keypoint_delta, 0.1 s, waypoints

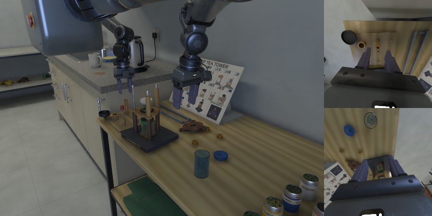R 68 303 787, -11 98 13, -79 -1 -61, 58. L -201 408 1244, 0 100 0, 92 0 39, 41. Base. Camera 1312, -1 38 93, 100 2 0

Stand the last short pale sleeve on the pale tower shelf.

R500500501500500499501500498 L500532500 B500500500
